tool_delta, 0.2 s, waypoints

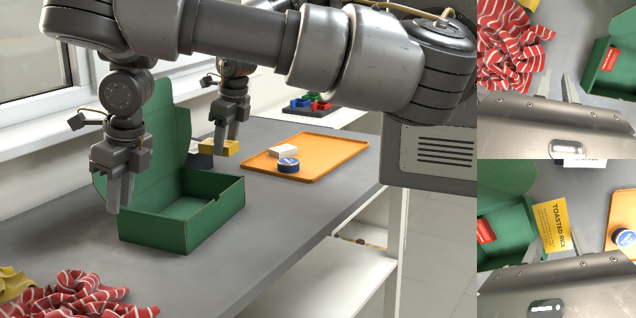R -49 423 1277, -18 98 11, 48 -1 88, 51. L -223 395 898, -19 98 10, 45 0 89, 21. Base. Camera 547, -1 34 94, 100 4 0

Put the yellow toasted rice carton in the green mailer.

R506445502501501499497 L500500500 B500500500
